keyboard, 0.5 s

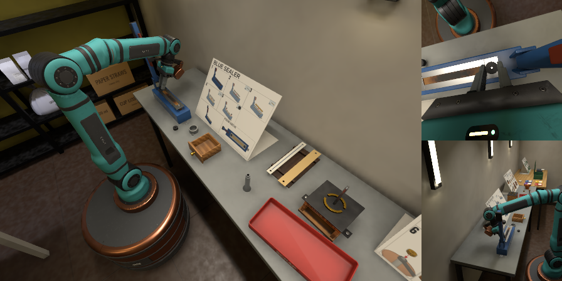R -334 610 999, -40 87 -29, -57 1 82, 24. Base. Camera 710, -7 74 67, 100 9 0

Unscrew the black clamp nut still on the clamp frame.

> a1 q1 x24
